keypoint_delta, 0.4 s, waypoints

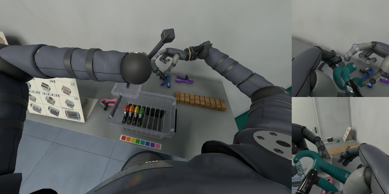R 72 306 418, -68 57 -46, -72 -42 55, 64, tips 15 7 124, 24 86 125, 6 86 125, -10 40 65, -21 40 59. L 38 274 358, 52 76 39, 51 9 -86, 51, tips 15 -13 125, 25 -79 126, 5 -78 125, -10 -42 56, -22 -42 51. Base. Camera 621, 0 81 59, 100 0 0

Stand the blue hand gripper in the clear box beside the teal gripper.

R534492541521523519518531503t500500500i500500500m500500500r500500500l500500500 L499463482466523462501531447t503470494i498515498m501514496r499500501l500500500 B500500500
